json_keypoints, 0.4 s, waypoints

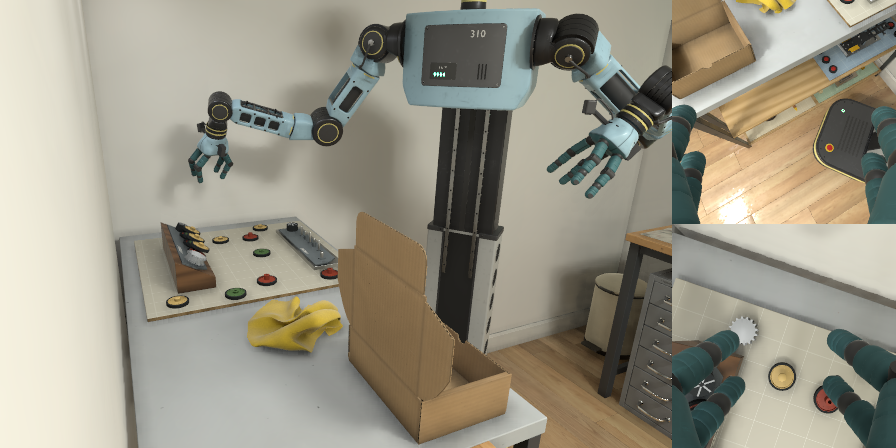R 276 -690 1062, -13 -39 -91, -96 29 1, 57, tips 19 -37 131, 19 37 131, -19 37 131, -19 -37 131. L 316 288 1174, 29 -58 -76, -92 -40 -4, 112, tips 19 66 131, 19 -66 131, -19 -66 131, -19 66 131. Base. Camera 1338 324 1374, -84 -45 -31, -48 88 2
{"right": {"points": [290.9, -643.9, 1172.1, 312.7, -701.7, 1062.2, 238.8, -678.9, 1062.8], "thumb": [18.6, -37.1, 130.8], "index": [18.6, 36.5, 131.3], "middle": [-18.6, 36.6, 131.1], "ring": [-18.6, -36.9, 131.0]}, "left": {"points": [281.6, 357.2, 1265.3, 255.6, 261.4, 1171.0, 376.2, 313.9, 1176.4], "thumb": [18.6, 66.1, 131.0], "index": [18.6, -66.2, 131.0], "middle": [-18.6, -66.2, 131.0], "ring": [-18.6, 66.2, 131.0]}, "base": [0.0, 0.0, 0.000]}

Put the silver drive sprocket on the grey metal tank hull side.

{"right": {"points": [345.1, -716.2, 1201.8, 357.9, -773.9, 1090.4, 289.7, -736.9, 1090.4], "thumb": [18.6, -37.2, 130.8], "index": [18.6, 36.8, 131.3], "middle": [-18.6, 36.7, 131.0], "ring": [-18.6, -37.2, 131.0]}, "left": {"points": [281.9, 356.7, 1265.1, 255.8, 261.0, 1170.8, 376.5, 313.4, 1176.1]}}
